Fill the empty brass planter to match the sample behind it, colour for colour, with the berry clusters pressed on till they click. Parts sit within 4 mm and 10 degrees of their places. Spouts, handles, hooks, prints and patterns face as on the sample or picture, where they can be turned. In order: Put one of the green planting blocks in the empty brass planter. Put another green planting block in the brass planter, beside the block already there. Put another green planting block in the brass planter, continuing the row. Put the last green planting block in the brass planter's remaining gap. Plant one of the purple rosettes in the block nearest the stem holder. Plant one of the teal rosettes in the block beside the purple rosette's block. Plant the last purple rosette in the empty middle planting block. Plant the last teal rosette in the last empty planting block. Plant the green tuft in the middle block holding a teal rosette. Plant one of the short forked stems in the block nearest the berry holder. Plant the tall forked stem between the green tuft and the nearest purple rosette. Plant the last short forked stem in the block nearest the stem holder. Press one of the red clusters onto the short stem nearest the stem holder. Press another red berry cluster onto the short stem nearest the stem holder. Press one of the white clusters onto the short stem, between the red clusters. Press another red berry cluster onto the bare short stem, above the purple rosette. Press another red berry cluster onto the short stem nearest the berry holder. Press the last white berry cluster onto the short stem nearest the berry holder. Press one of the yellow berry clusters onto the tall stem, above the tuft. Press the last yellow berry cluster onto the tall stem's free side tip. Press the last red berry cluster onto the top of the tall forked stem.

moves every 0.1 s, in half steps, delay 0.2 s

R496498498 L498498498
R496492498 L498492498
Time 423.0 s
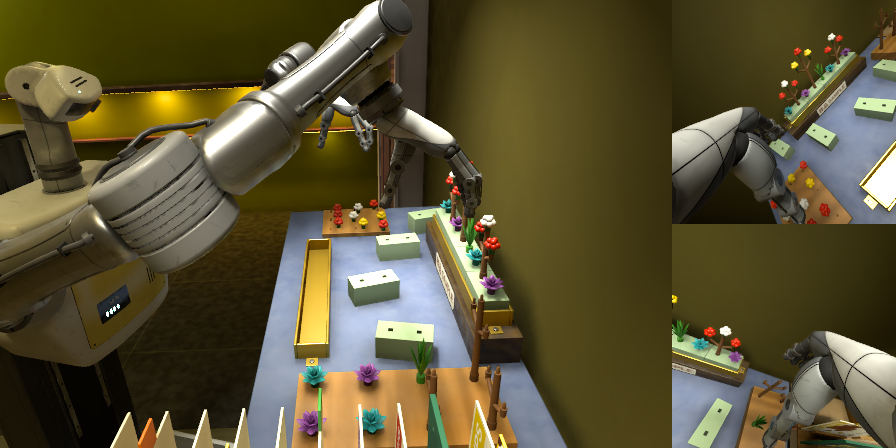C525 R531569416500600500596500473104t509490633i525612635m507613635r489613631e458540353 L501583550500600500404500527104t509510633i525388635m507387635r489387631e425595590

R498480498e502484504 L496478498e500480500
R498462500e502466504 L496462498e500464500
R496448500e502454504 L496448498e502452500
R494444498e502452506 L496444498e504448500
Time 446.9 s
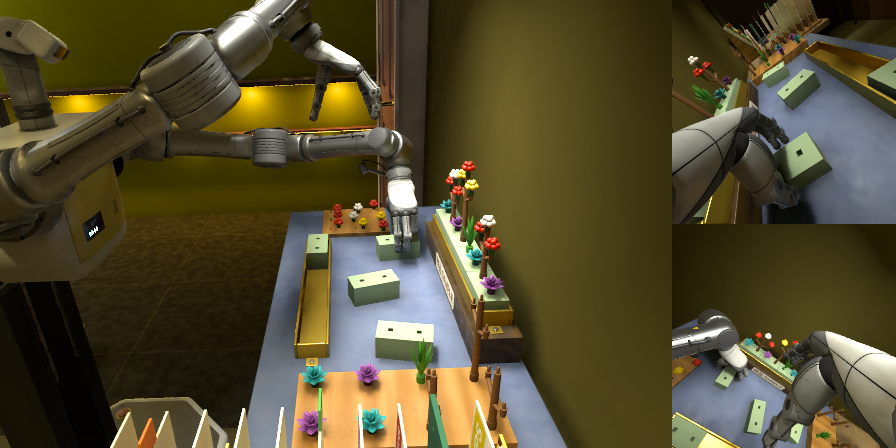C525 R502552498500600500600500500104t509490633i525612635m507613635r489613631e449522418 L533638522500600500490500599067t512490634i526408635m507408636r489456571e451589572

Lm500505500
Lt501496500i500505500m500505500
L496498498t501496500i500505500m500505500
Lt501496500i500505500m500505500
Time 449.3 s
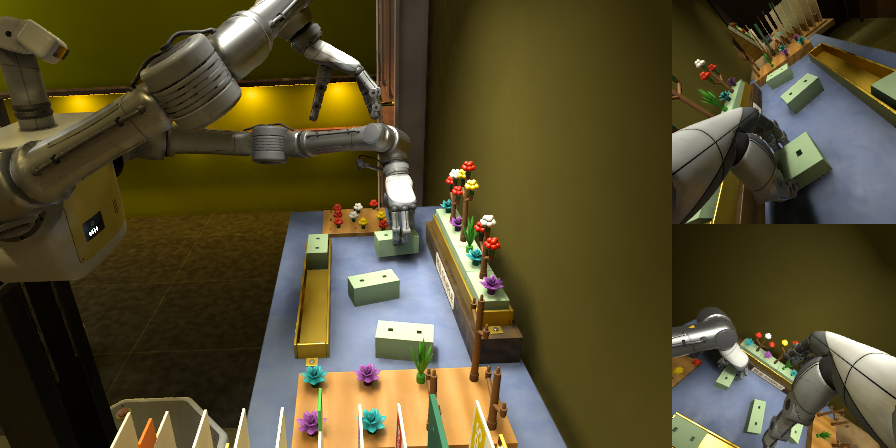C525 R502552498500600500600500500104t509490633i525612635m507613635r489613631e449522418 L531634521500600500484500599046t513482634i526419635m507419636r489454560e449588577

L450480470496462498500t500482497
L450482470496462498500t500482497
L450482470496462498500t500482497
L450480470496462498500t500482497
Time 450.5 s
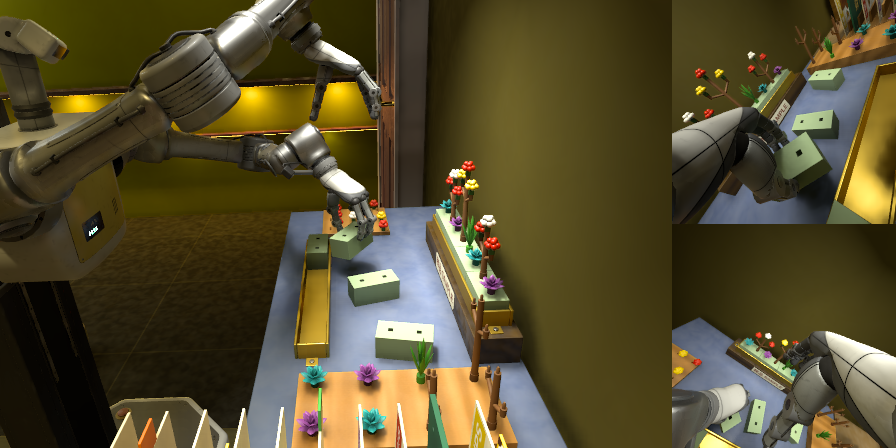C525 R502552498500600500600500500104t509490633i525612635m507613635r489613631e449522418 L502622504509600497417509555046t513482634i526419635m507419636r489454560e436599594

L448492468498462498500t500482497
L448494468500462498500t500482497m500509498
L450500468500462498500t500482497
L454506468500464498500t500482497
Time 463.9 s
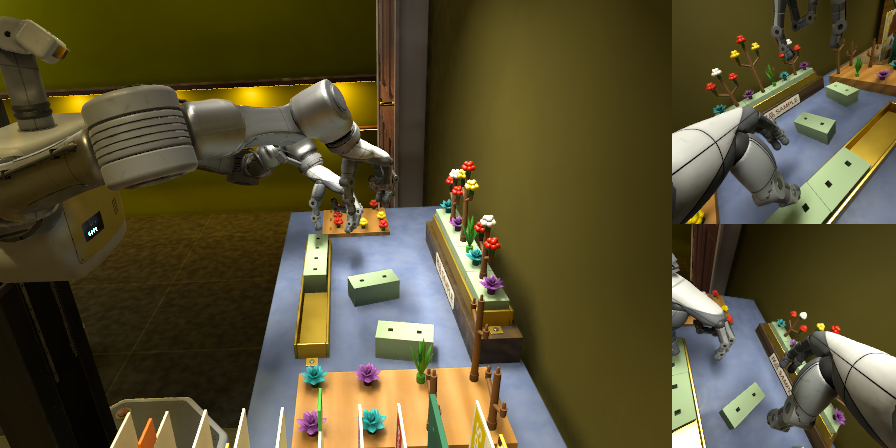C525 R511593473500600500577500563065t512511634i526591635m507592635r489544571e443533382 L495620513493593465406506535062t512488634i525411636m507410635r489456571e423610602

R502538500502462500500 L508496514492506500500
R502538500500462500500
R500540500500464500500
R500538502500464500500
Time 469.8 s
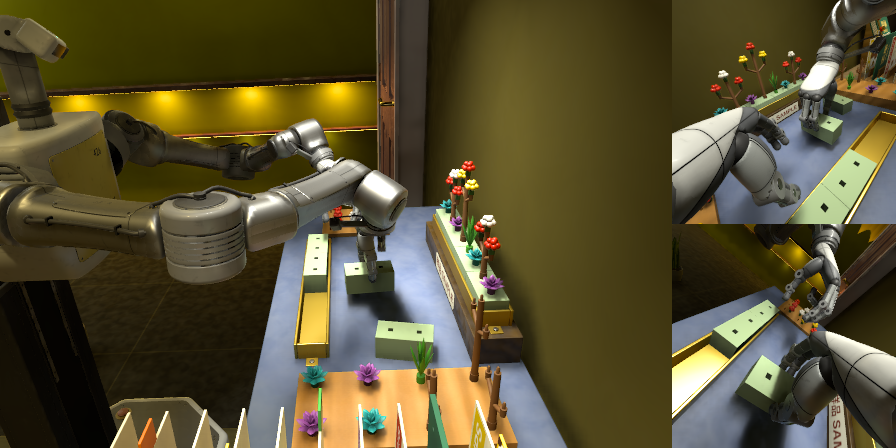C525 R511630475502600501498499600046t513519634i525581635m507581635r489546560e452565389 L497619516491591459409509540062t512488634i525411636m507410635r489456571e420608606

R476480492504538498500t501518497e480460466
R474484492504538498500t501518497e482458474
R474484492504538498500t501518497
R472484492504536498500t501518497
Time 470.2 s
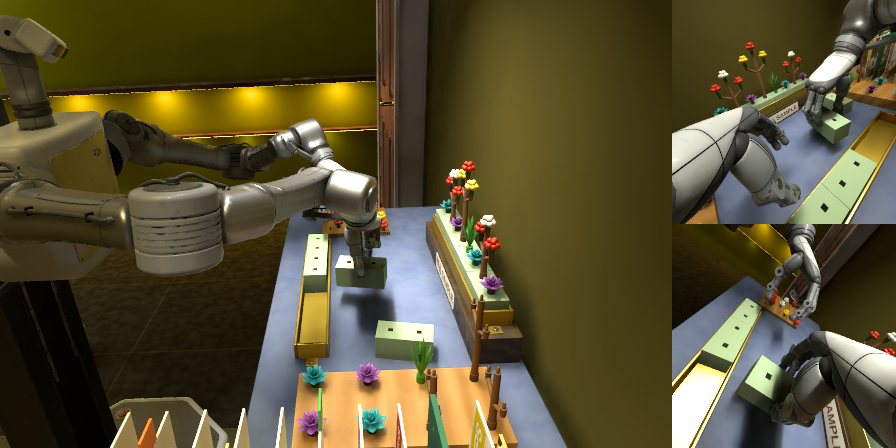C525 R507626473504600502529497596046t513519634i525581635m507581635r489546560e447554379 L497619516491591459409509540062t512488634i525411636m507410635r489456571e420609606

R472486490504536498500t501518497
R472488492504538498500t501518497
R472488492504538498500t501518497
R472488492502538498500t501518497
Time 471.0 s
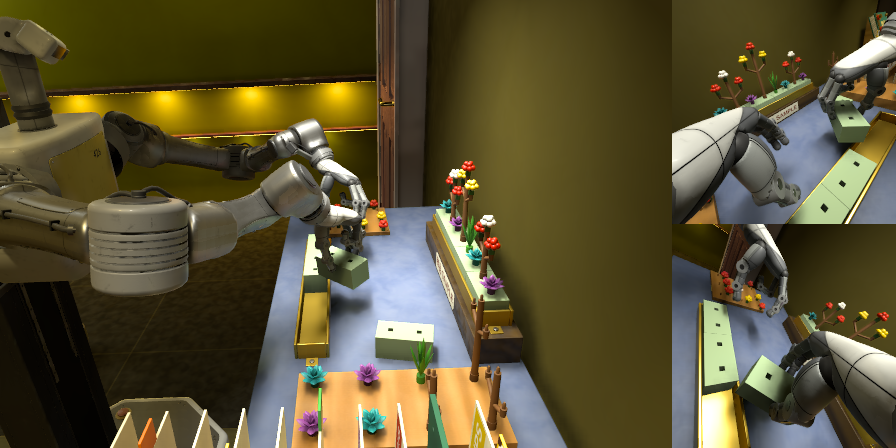C525 R496621470509600503575491566046t513519634i525581635m507581635r489546560e441559368 L497619516491591459409509540062t512488634i525411636m507410635r489456571e420608606

R470494492502538498500t501518497
R472496492502538498500t501518497i500492499
R470498492502536498500t501518497
R470500492502536498500t501518497
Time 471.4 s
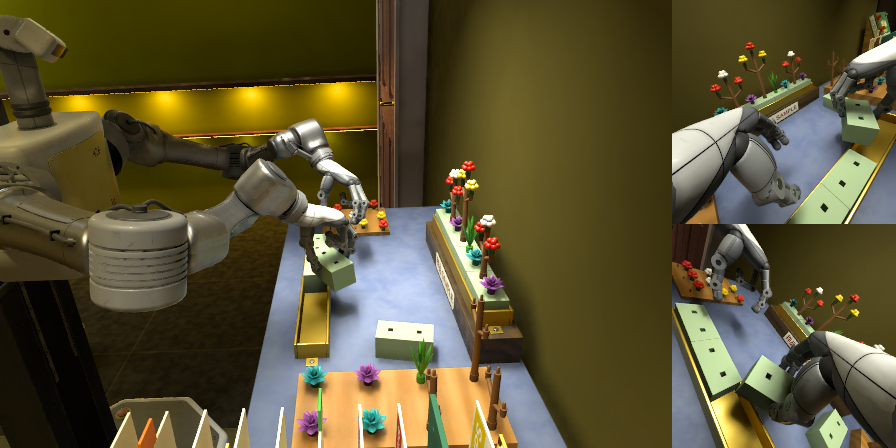C525 R491620468511599503588489545046t513519634i525581635m507581635r489546560e441562368 L497619516491591459409509540062t512488634i525411636m507410635r489456571e420608606

R470500492502538500500t501518497e516508522
R472504492502538500500t501518497e518508526
R476512492500534498500t501518497e520512528
R482522496500526500500t501518497
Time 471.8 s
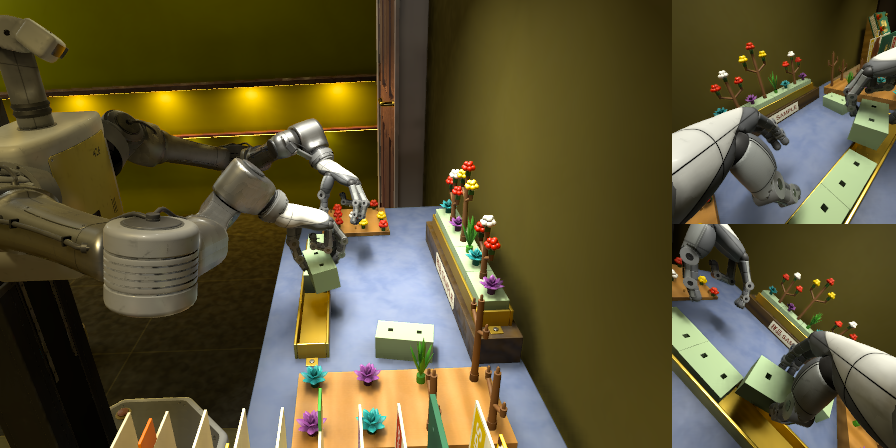C525 R485620466513599502598486516046t513519634i526581635m507581635r489546560e444565373 L497619516491591459409509540062t512488634i525411636m507410635r489456571e420609606

R486530496500516500500t501518497
R492528498t501518497
R496520498498502500500t501518497
R498510500t501518497
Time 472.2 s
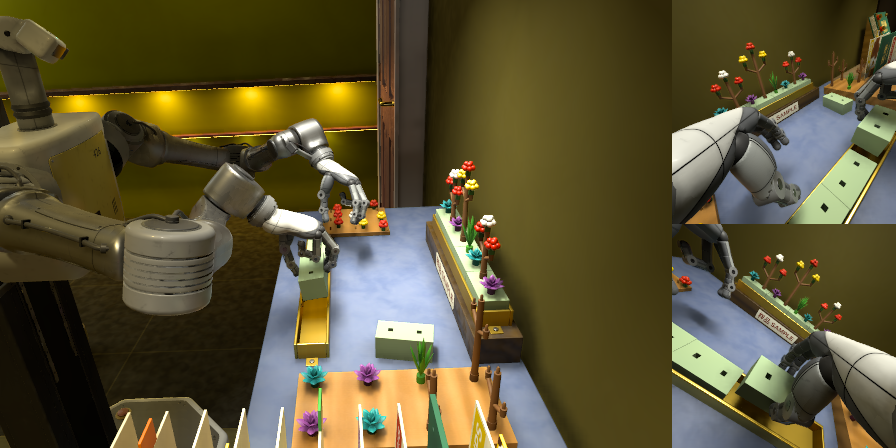C525 R482625465515599501599485499046t513519634i526581636m507581635r489546560e446570376 L497619516491591459409509540062t512488634i525411636m507410635r489456571e420609606

R498504500t501518497
Rt501518497
Rt501518497
Rt501518497
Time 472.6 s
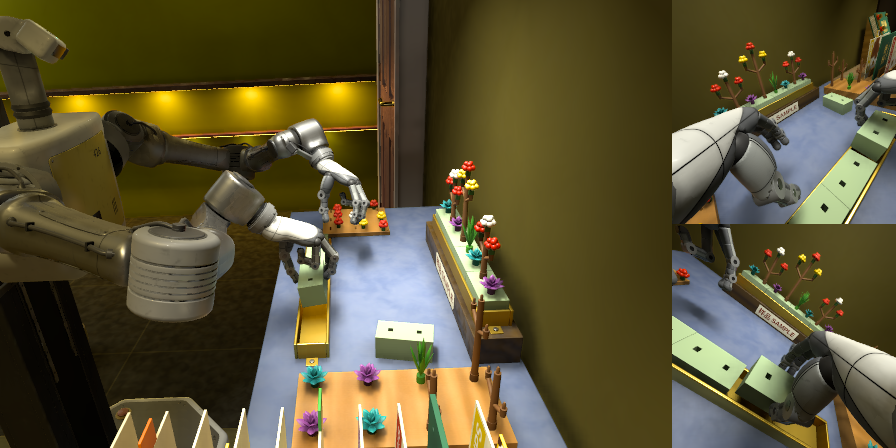C525 R482627465514599500599486499046t513519634i526581636m507581635r489546560e446571377 L497619516491591459409509540062t512488634i525411636m507410635r489456571e420609606

Rt501518497
Rt501518497
R498502504500502500500t501518497
R498506508t502518497
R498510506498502500500t502518497
R496512502t502518497
R492510500t502518497
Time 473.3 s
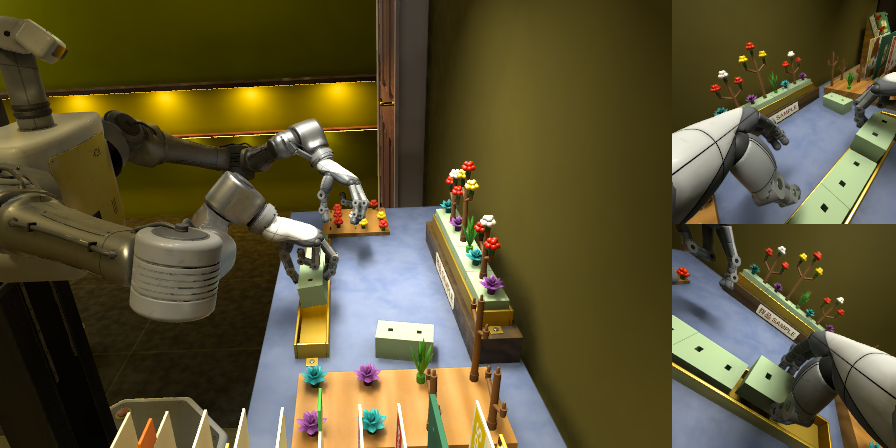C525 R482628466514599499599486498046t513519634i526581636m507581635r489546560e447572378 L497619516491591459409509540062t512488634i525411636m507410635r489456571e420609606

R492506498500500504500t502518497
R498502498502500514500t502518497
R506504500502500520500t502518497
R506510500500500518500t502517497i499491498m499490497
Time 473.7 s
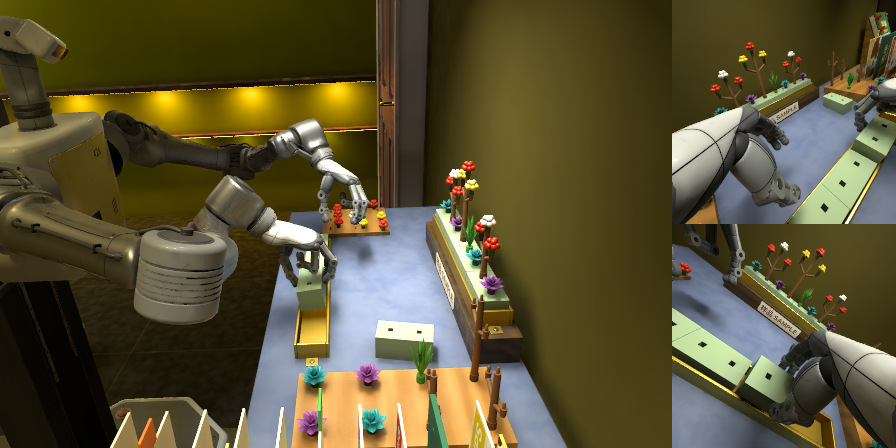C525 R481630466513599499599487498046t513519634i526581636m507581636r489546560e447573379 L497619516491591459409509540062t512488634i525411636m507410635r489456571e420609606

R504516500500500512500t502517497
R502522502500500506500t502517497e502506504
R500524502t502518497
R498520502
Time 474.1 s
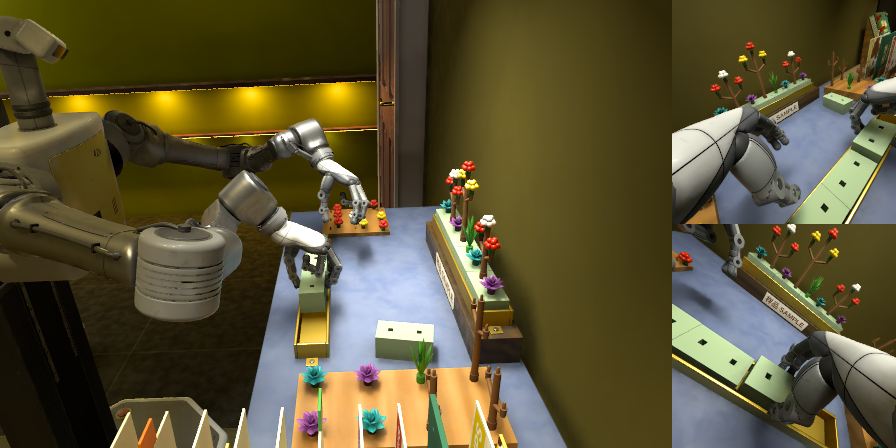C525 R482633467501600499600499498046t513519634i526581635m507581635r489546560e447573379 L497619516491591459409509540062t512488634i525411636m507410635r489456571e420609606

R498514500
R498506500
hold
hold
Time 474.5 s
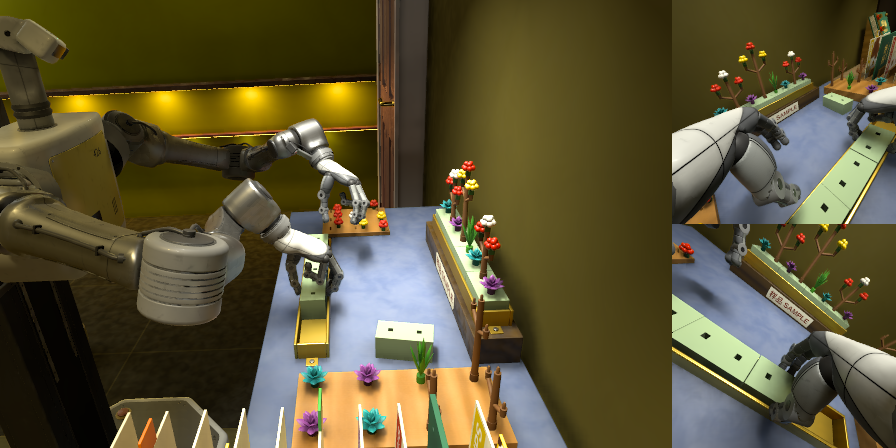C525 R482637467500600499600499498046t513519634i526581635m507581635r489546560e448575380 L497619516491591459409509540062t512488634i525411636m507410635r489456571e420608606

Rt501514498i499493499m499493498
Rt500505500i500498500m500498500
Rt500499500i500501500m501500500
Rm500501500
Ri500501500
Rt500499500i500501500m500501500
Rt500497500i500503500m500503500
Rt499494500i500506500m500507500r500499503
Ri500506500r500499506
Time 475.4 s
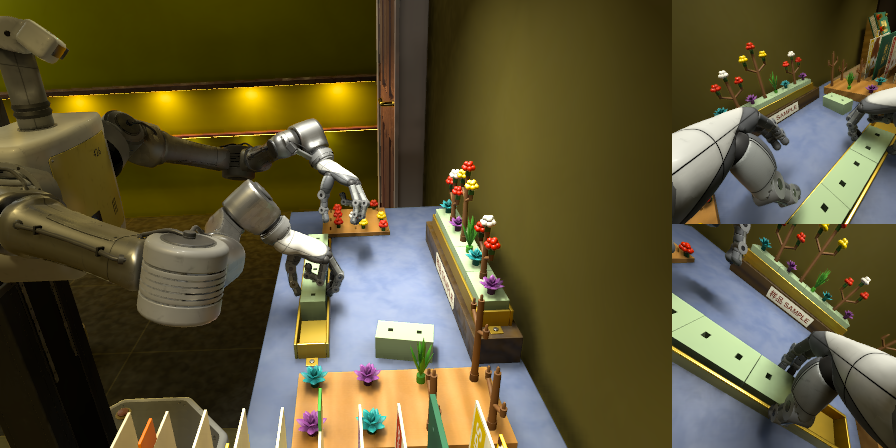C525 R482637467501600499600499498052t513516634i526584635m507584636r489546560e448575380 L497619516491591459409509540062t512488634i525411636m507410635r489456571e420608606

Rt500498500i499504500r500499506
Rr500499506
Rr500499505
Rr500499504
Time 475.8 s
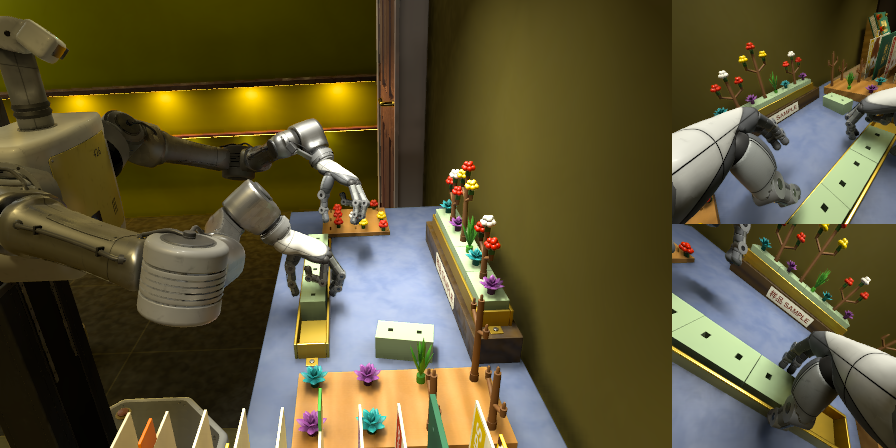C525 R482637467501600499600499498062t512512634i526590635m507590636r489545566e448575380 L497619516491591459409509540062t512488634i525411636m507410635r489456571e420608606

Rr500499502
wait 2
R498492498
R498486498
R500476498500498500500
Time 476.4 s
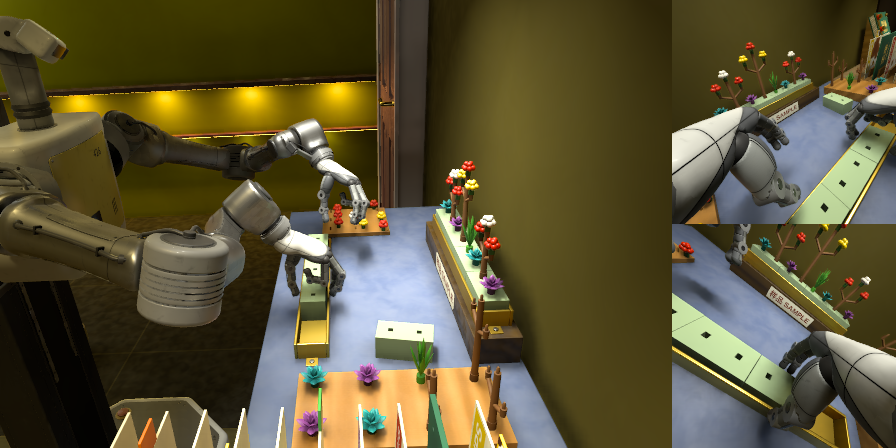C525 R482637467501600499600499498062t512512634i525590635m507590636r489543571e448575380 L497619516491591459409509540062t512488634i525411636m507410635r489456571e420608606

R502468496500494500500t500498500i500502500m500502500
R510462488500486500500t500497500i500503500
R518464480500476500500i500502500m500502500
R528468470500468500500
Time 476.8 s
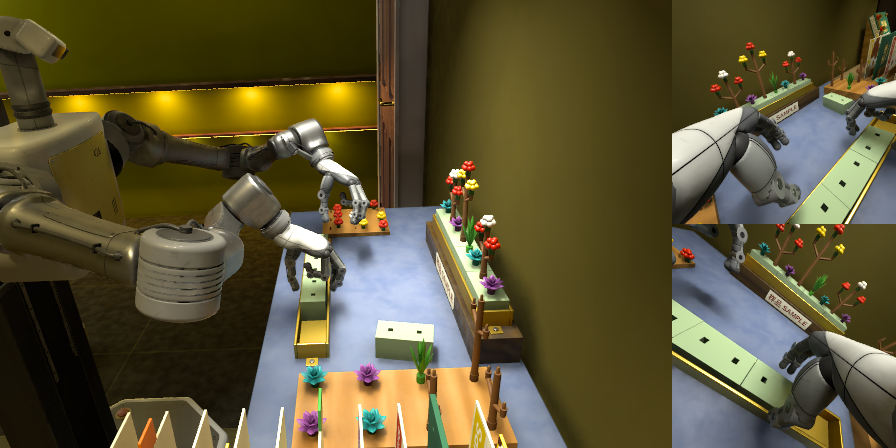C525 R483632467500600499600500501064t512511634i525591635m507591635r489543571e447571377 L497619516491591459409509540062t512488634i525411636m507410635r489456571e420608606

R534474466500464500500e470466452
R538480462502462500500
R540484462502462500500
R540490460502464500500
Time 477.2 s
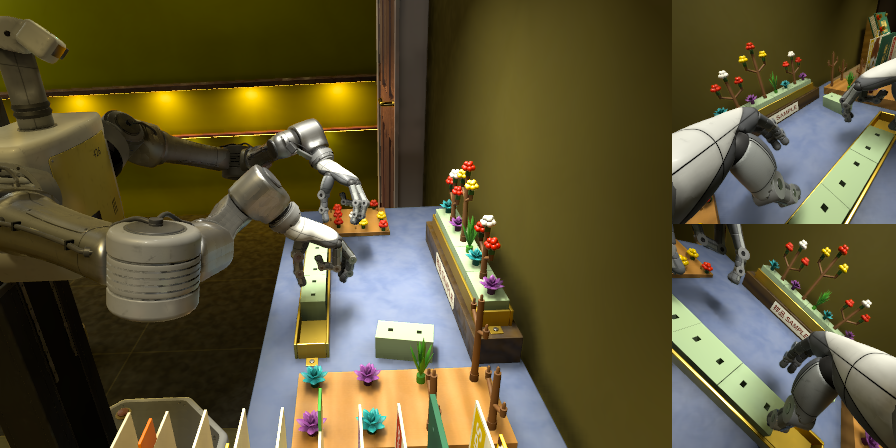C525 R488627462500600498598500521067t512509634i525592635m507592635r489543571e442565370 L497619516491591459409509540062t512488634i525411636m507410635r489456571e420608606

R540492460500464500500
R540496460500464500500
R540496462502462500500
R540498462502462500500
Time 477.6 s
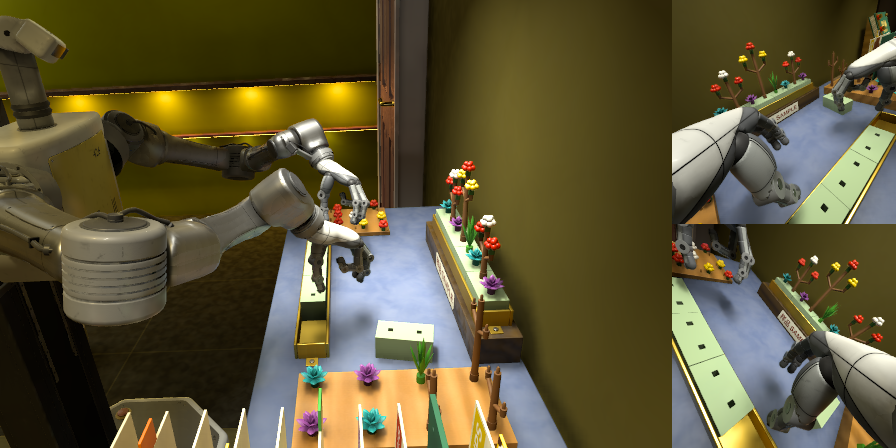C525 R497624454500600499588500547067t512509634i525592635m507592635r489543571e436561362 L497619516491591459409509540062t512488634i525411636m507410635r489456571e420608606

R540500460500462500500
R540502460500462498500
R540502462500464498500
R540504462500464500500e516496520
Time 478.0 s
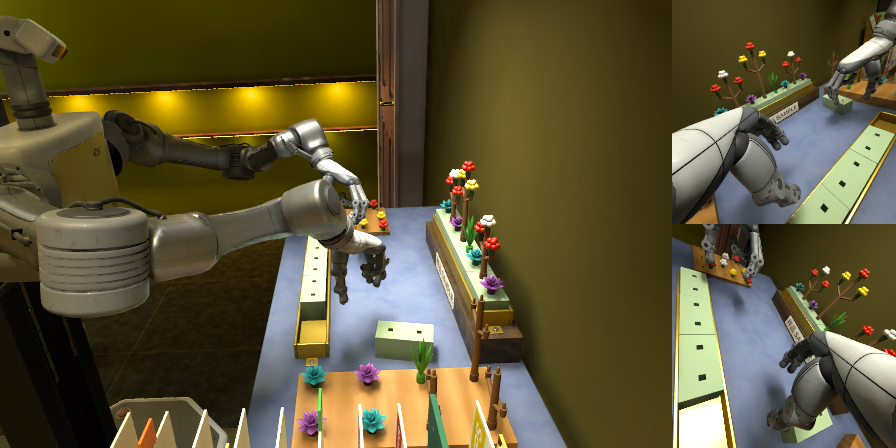C525 R506625446500600500572501569067t512509634i525592635m507592635r489543571e434556360 L497619516491591459409509540062t512488634i525411636m507410635r489456571e420608606

R540506464500462500500
R540506464500462500500
R538510464500462500500
R534514464500462500500
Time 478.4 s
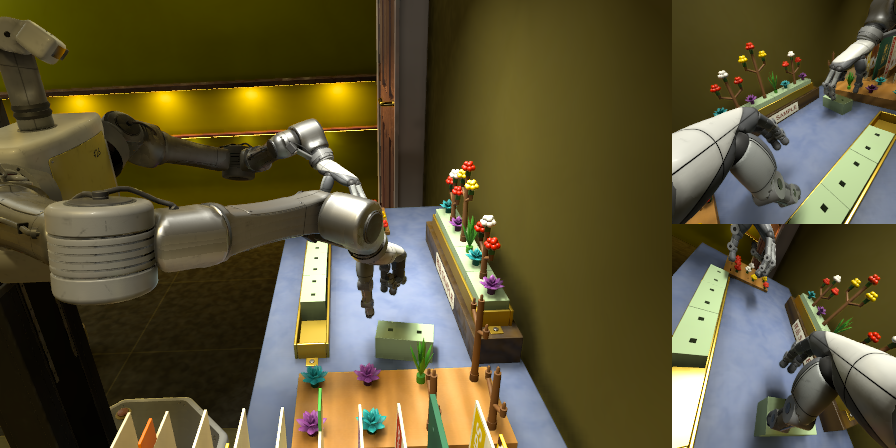C525 R515626438500600500551500586067t512509634i525592635m507592635r489543571e436555362 L497619516491591459409509540062t512488634i525411636m507410635r489456571e420609606

R532514470500466500500
R522512478498476500500
R512510488498486498500
R502504494500494498500
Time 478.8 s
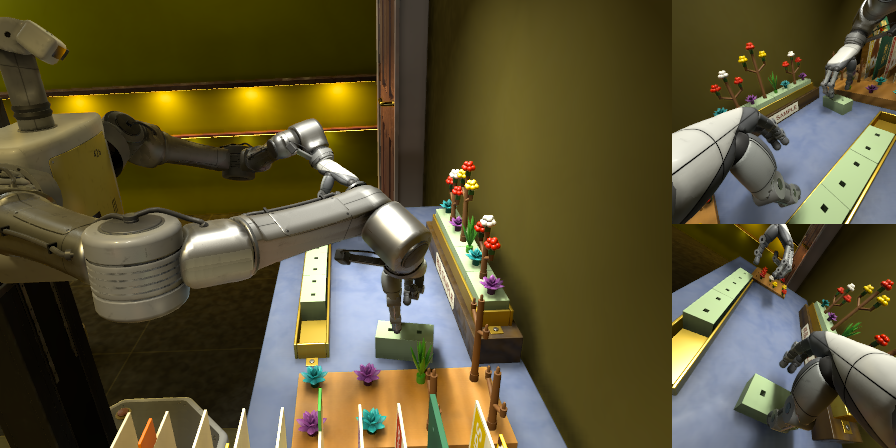C525 R524629430500600501525499597067t512509634i525592635m507592635r489543571e442565370 L498619516491591459409509540062t512488634i525411636m507410635r489456571e420609606

R498500498500498500500
hold
R498500500
hold
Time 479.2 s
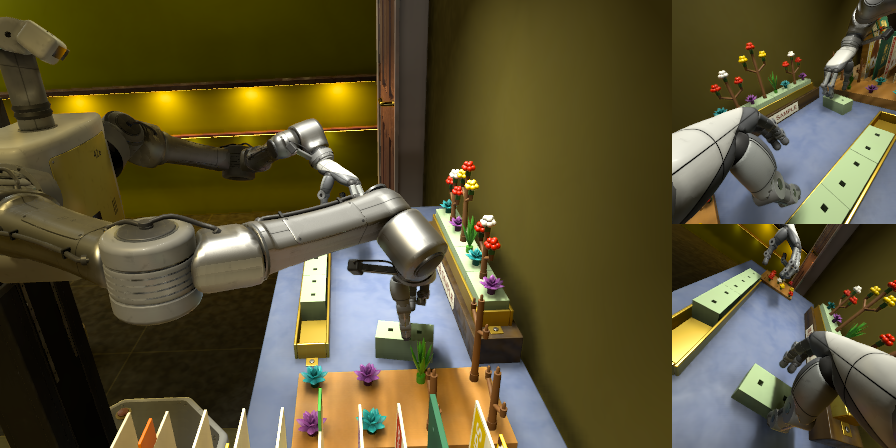C525 R525630429500600501520499598067t512509634i525592635m507592635r489543571e443566371 L497619516491591459409509540062t512488634i525411636m507410635r489456571e420609606

hold
R498506500498500498500
R498516500e506504508
R496528502
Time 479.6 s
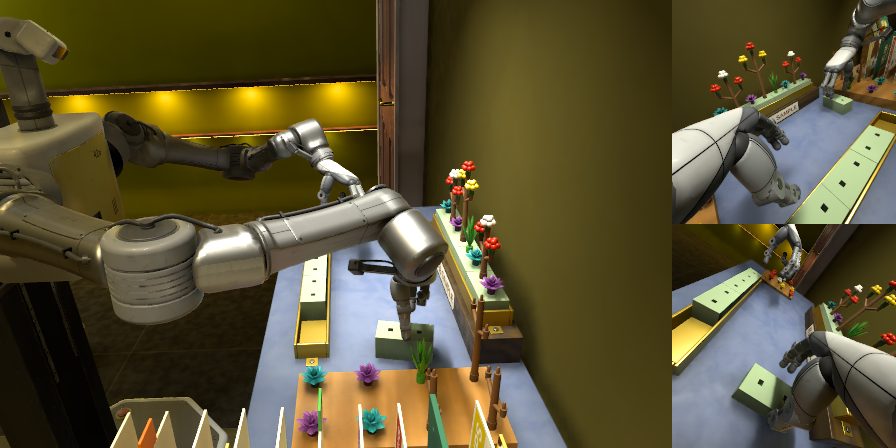C525 R525630429500600501520500598067t512509634i525592635m507592635r489543571e443566371 L497619516491591459409509540062t512488634i525411636m507410635r489456571e420609606

R498532502
R498528500
R498514500
R498504500
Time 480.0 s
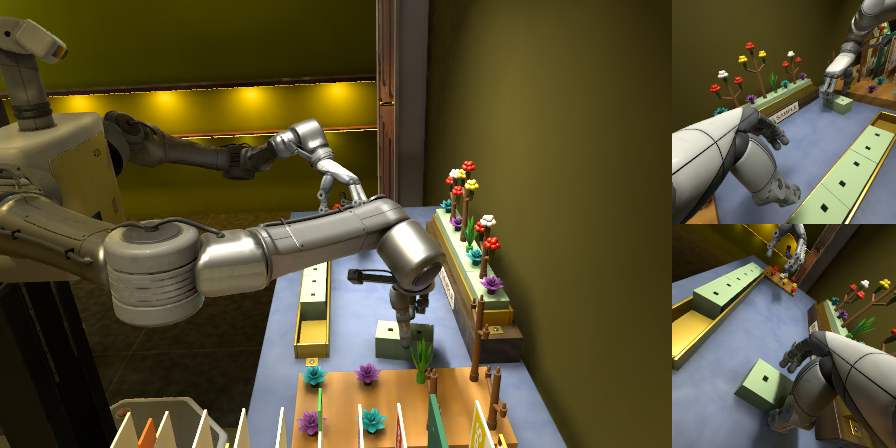C525 R525636429500600500520500598067t512509634i525592635m507592635r489543571e443568371 L497619516491591459409509540062t512488634i525411636m507410635r489456571e420609606

hold
hold
Rt500501500i500498500m500498500
Rt501505500i500495500m500495500
Ri500495500m500495500
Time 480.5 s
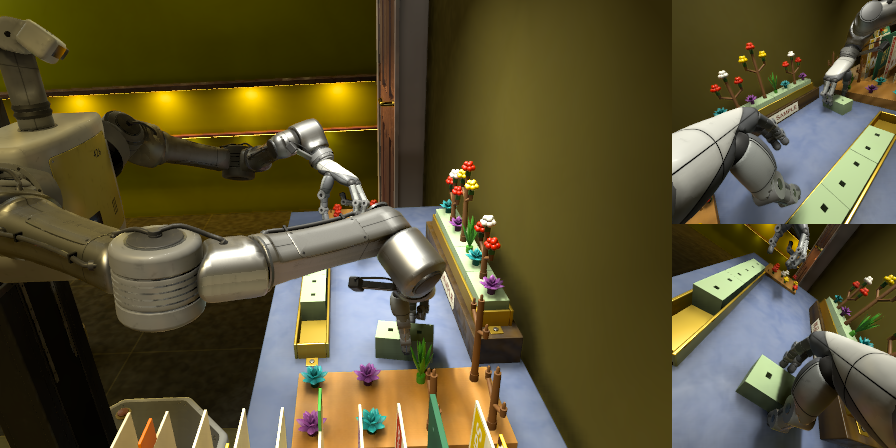C525 R525638429500600500520500598066t512509634i525592635m507592635r489543571e444570372 L497619516491591459409509540062t512488634i525411636m507410635r489456571e420609606

Rt501504500i500495500m500495500
Rt501504500i500495500m500495500
Rt501504500i500495500m500495500
Rt501504500i500495500m500495500
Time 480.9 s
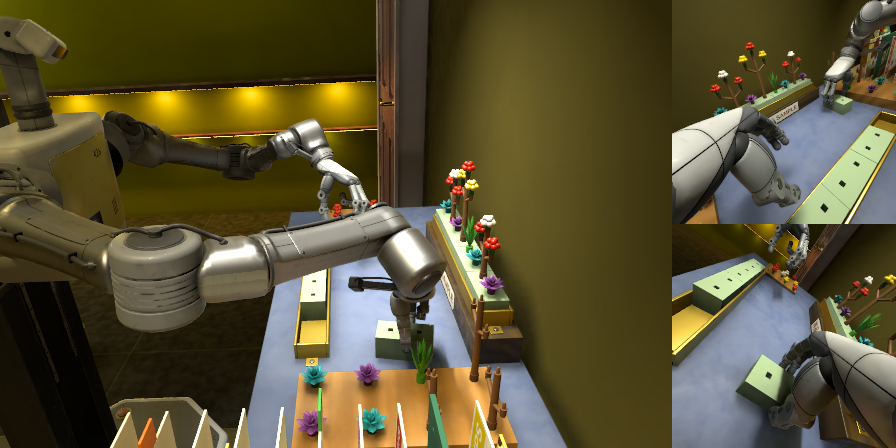C525 R525638429500600500520500598054t513515634i525585635m507585636r489543571e444570372 L497619516491591459409509540062t512488634i525411636m507410635r489456571e420609606

Rt501504500i500495500m500495500
Rt500501500i500499500m500499500
Rt500508499i500498500m500497499r500500499
Rt501515498i499495499m500494498r500500497
Rt501518497i499492499m500492498r500500497
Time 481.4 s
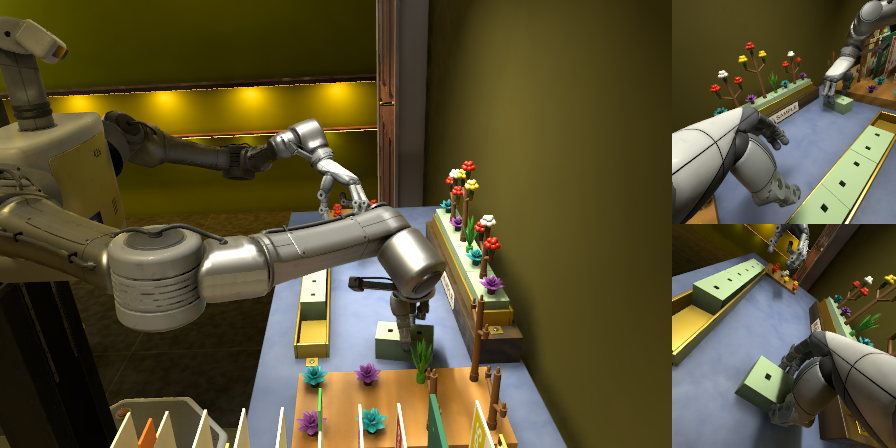C525 R525638429500600500520500598048t513517634i526581636m507582636r489543571e444569372 L497619516491591459409509540062t512488634i525411636m507410635r489456571e420609606

Rt501517497r500500497
Rt501518497i499490498m499490497r500500497
Rt501518497r500500497
Rt501518497r500501497
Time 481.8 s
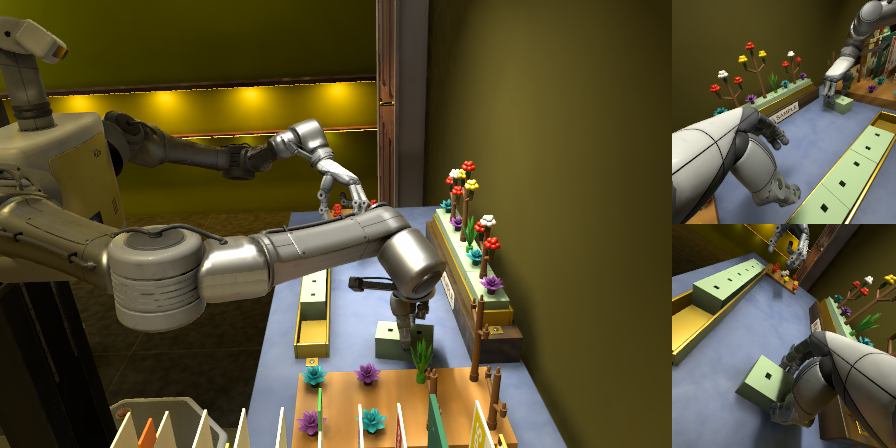C525 R525638429500600500520500598046t513519634i525581635m507581635r489543567e444570372 L497619516491591459409509540062t512488634i525411636m507410635r489456571e420609606

Rt501518497r500501497
Rt501518497m500491498r500501497
R496494500t501518497r500501497
R496490500t501518497
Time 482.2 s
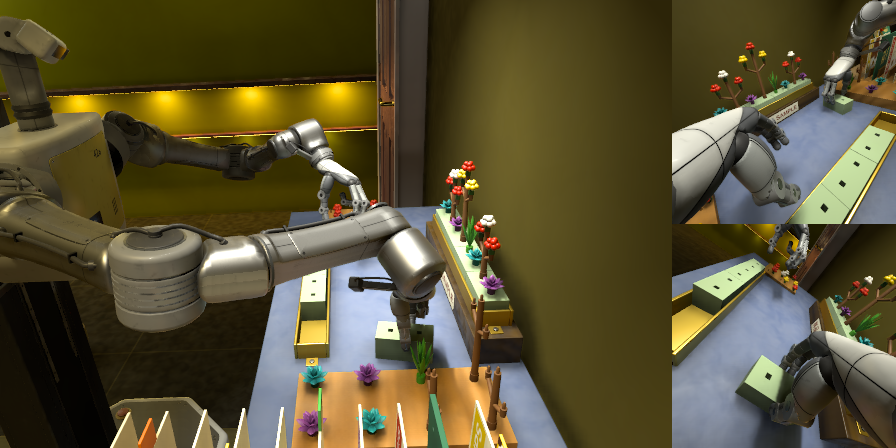C525 R525638429500600500520500598046t513518634i525581635m507581635r489544563e444570372 L497619516491591459409509540062t512488634i525411636m507410635r489456571e420609606

R496482500500502500500t501518497i500491499r500501499
R492476502500506498500t501518497r500501499
R484474504500514498500t501518497
R474474504502524498500t501518497
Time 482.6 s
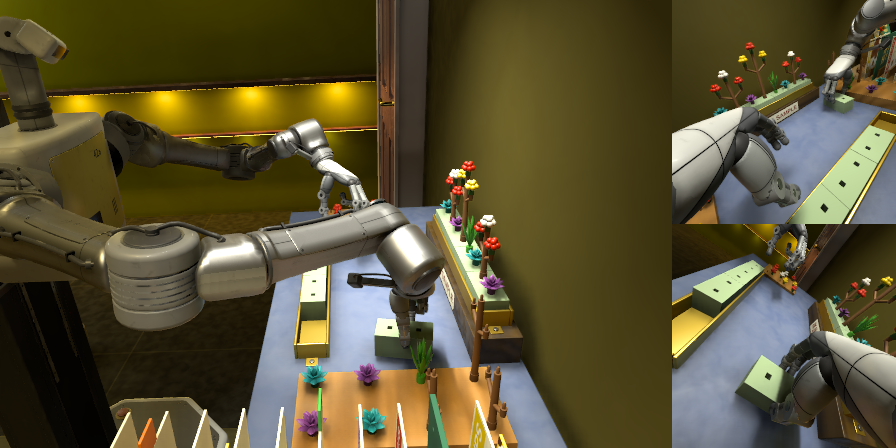C525 R525635429501600500522500598046t513518634i526581636m507581635r489546560e443568370 L498619516491591459409509540062t512488634i525411636m507410635r489456571e420609606

R466474506502530496500t501518497e472462462
R460478508502534496500t501518497e468458462
R458478510504536496500t501518497e468456466
R456480508504538498500t501518497
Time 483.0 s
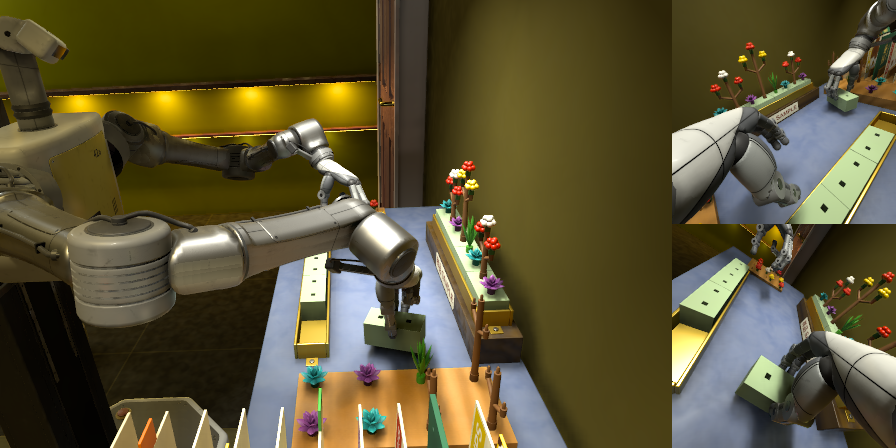C525 R520631430503600500539499592046t513518634i526581636m507581635r489546560e438562364 L497619516491591459409509540062t512488634i525411636m507410635r489456571e420609606

R456480508504538498500t501518497
R456482510504536496500t501518497
R456482512504536496500t501518497
R454484510504538498500t501518497
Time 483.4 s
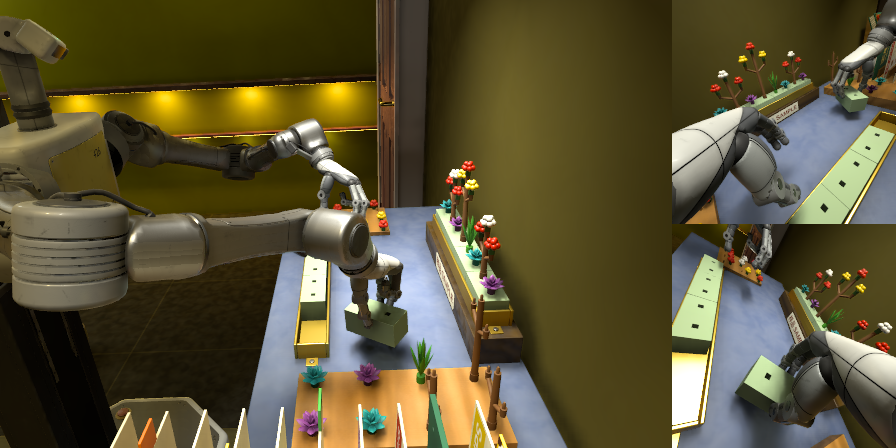C525 R511627432505600501562496578046t513518634i526581636m507581635r489546560e430553357 L497619516491591459409509540062t512488634i525411636m507410635r489456571e420609606

R456484510504538496500t501518497
R456486510504536496500t501518497
R458486512504536496500t501518497
R458486512504538498500t501518497e496514494
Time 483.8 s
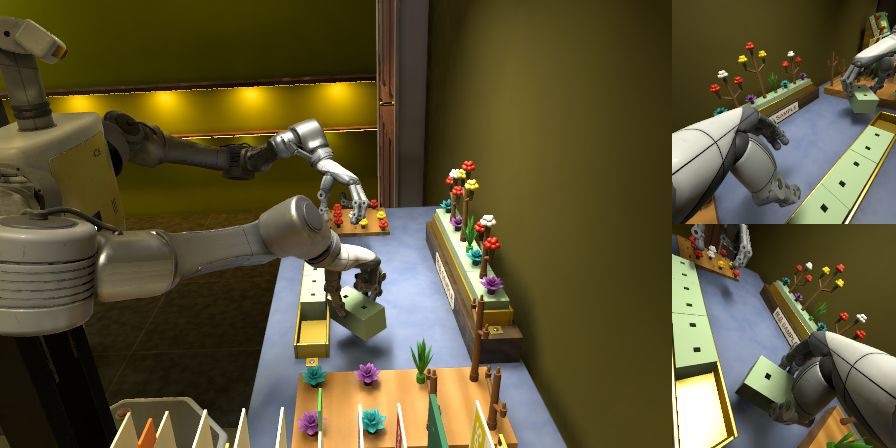C525 R501624434509600502582492556046t513518634i526581636m507581635r489546560e423556349 L497619516491591459409509540062t512488634i525411636m507410635r489456571e420609606

R456486512504538498500t501518497
R454488512502536496500t501518497
R454492510502536496500t501518497
R456494510502536498500t501518497
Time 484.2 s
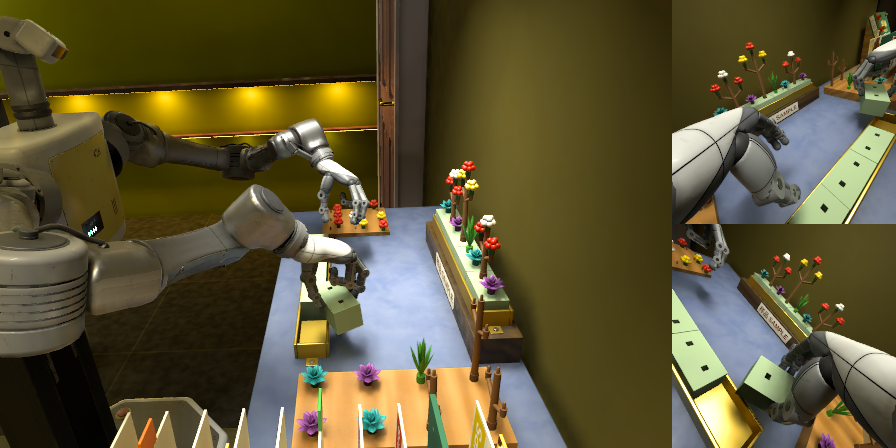C525 R493621436511599502593489535046t513518634i526581636m507581635r489546560e422558348 L497619516491591459409509540062t512488634i525411636m507410635r489456571e420609606

R458500510502536498500t501518497
R460508510502534498500t501518497
R468520508502524498500t501518497
R480528506500514500500t501518497
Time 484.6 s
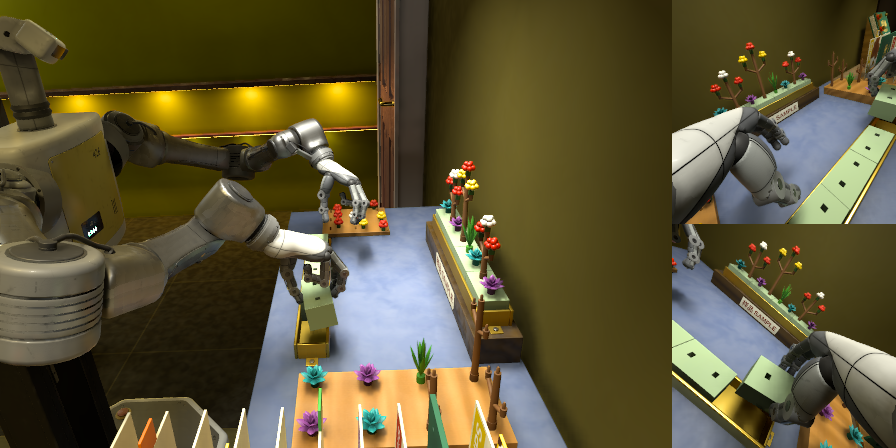C525 R485621438514599501599486509046t513518634i526581636m507581635r489546560e425562350 L497619516491591459409509540062t512488634i525411636m507410635r489456571e420609606

R490528502t501518497e514518510
R496522500t501518497e510510506
R498510500t501518497
R498504500t501518497
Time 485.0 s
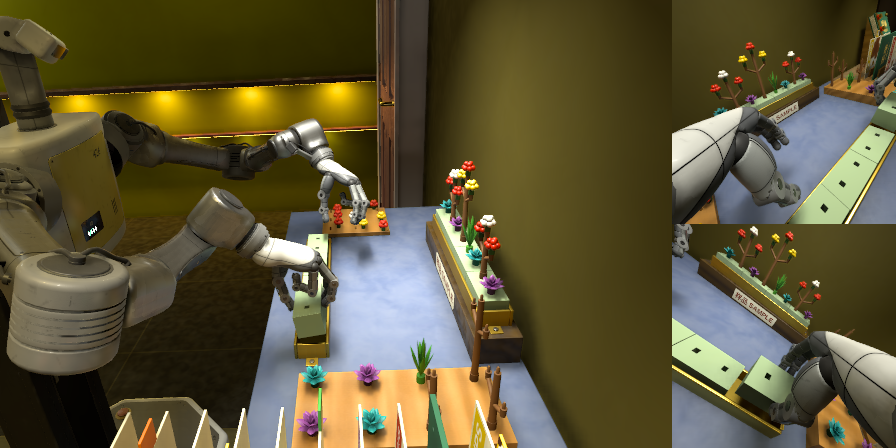C525 R481626439515599500599485499046t513518634i526581636m507581635r489546560e428567353 L498619516491591459409509540062t512488634i525411636m507410635r489456571e420608606

R498500500500502500500t501518497
Rt501518497
Rt501518497
Rt501518497
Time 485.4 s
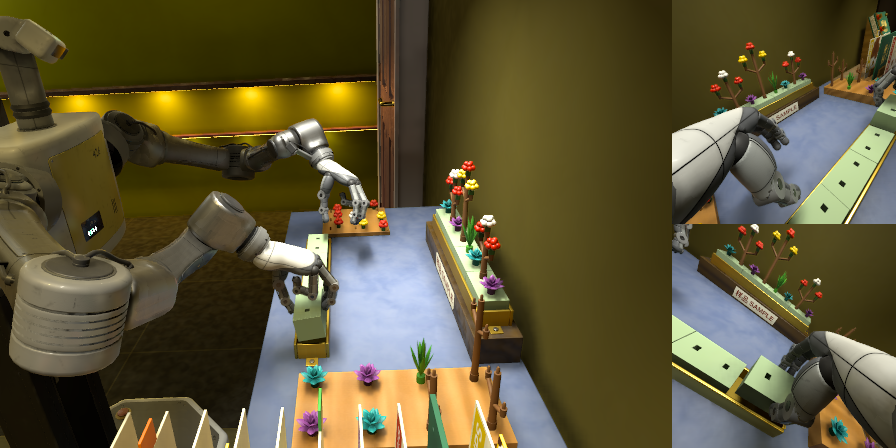C525 R481627439515599499599485499046t513518634i526581636m507581635r489546560e428568353 L497619516491591459409509540062t512488634i525411636m507410635r489456571e420609606

Rt501518497
R500500506t501518497
R500504510t501518497
R500508510502502500500t501518497
R496512506t501518497
R492510504t501518497
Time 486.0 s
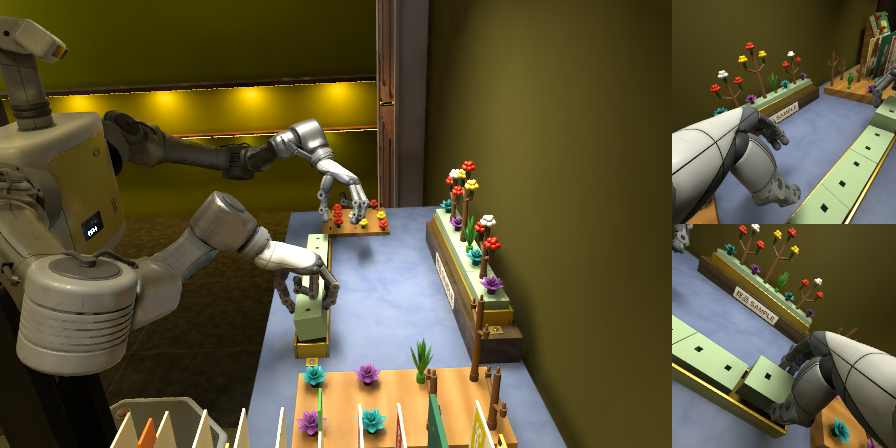C525 R482628440515599500599485499046t513518634i526581636m507581635r489546560e429569354 L497619516491591459409509540062t512488634i525411636m507410635r489456571e420608606

R492506500500500502500t501518497
R498504500500500512500t501518497
R506506500500500520500t501518497
R508510500500500518500t501518497i498490498
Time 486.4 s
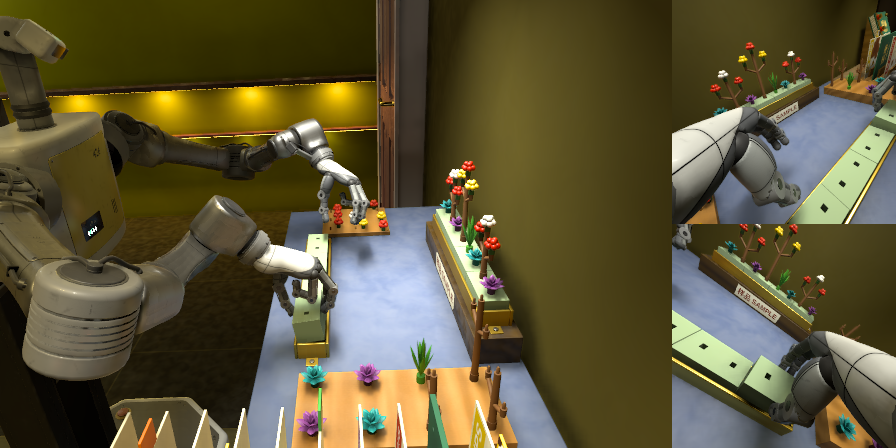C525 R481630441511599500599489498046t513519634i526581636m507581635r489546560e430570355 L497619516491591459409509540062t512488634i525411636m507410635r489456571e420608606

R506514500500500514500t501518497
R502518500t501518497
R500522498t501518497
R498522498t501518497
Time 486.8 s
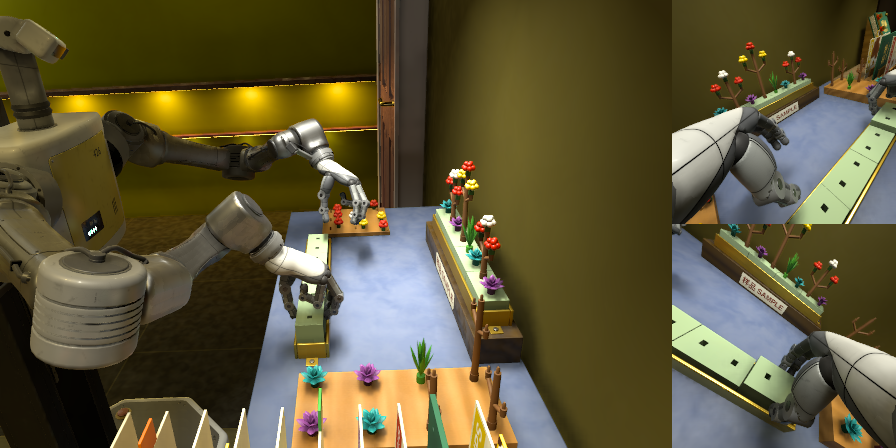C525 R482634441501600500600499498046t513518634i525581635m507581635r489546560e431569356 L497619516491591459409509540062t512488634i525411636m507410635r489456571e420608606

R498516500t501518497e504504504
Rt501518497e504498504
R498500500t501518497
Rt501518497
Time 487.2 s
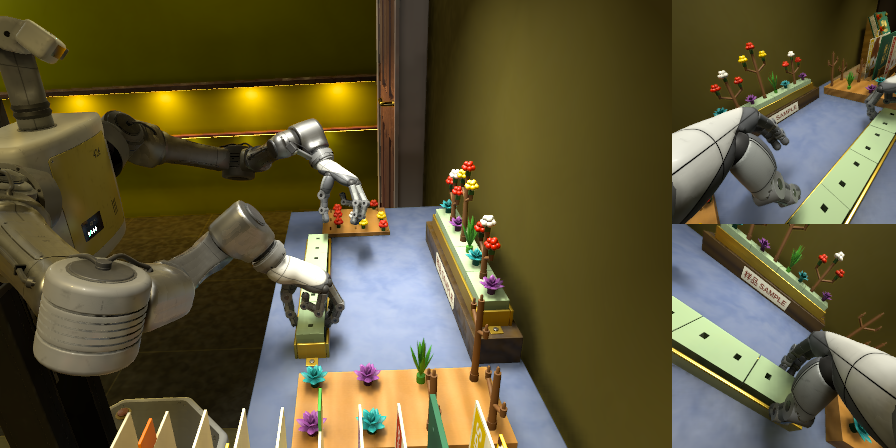C525 R482637441501600500600499498046t513518634i525580635m507581635r489546560e431571356 L497619516491591459409509540062t512488634i525411636m507410635r489456571e420609606

Rt501518497
Rt500514498i500493499m500493499
Rt500505500i500498500m500498500
Rt500499500i500501500m500501500
hold
Ri500501500m500501500
Rt500499500m500501500
Rt500497500i500503500m500503500
Rt499494500i500507500m500508500r500499503
Rt499495500m500510500r500498506
Rt500498500m500507500r500497507
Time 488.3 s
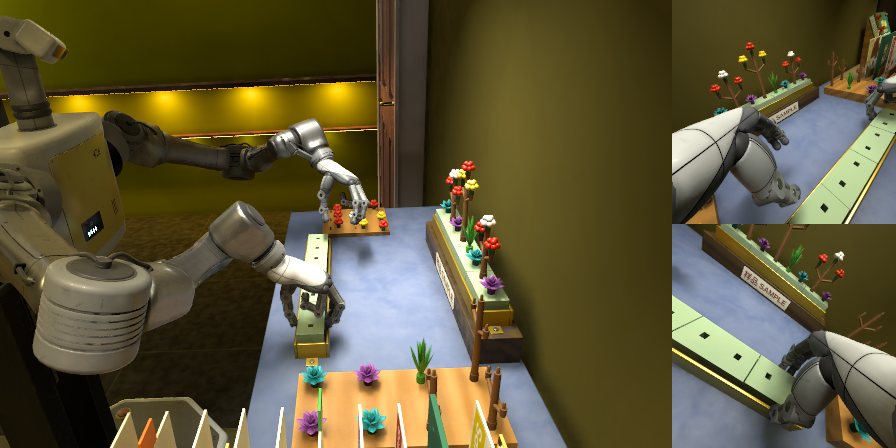C525 R482637441501600500600499498052t513515634i525583636m507583635r489546560e431571356 L497619516491591459409509540062t512488634i525411636m507410635r489456571e420609606

Rm500501500r500499506
Rm500498500r500500505
hold
Rr500500502
